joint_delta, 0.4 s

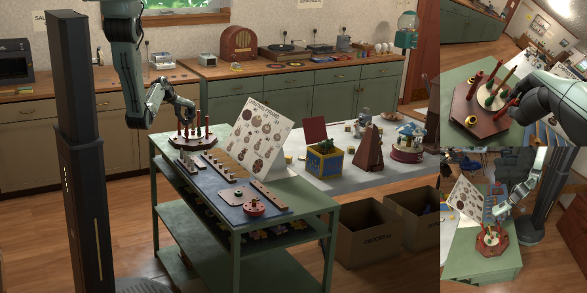R joints -51 13 90 -32 -75 52, 519 392 942, 10 2 -99, 99 0 10, 0, tips 19 48 146, 32 72 151, 7 56 145, -13 52 67. Torso joints 786. Base. Camera -529 -1707 1772, 47 79 -38, 86 -51 1

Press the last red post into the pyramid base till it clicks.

R500501512504483489500t502512496i498491497m500498499r500500500 B500500500
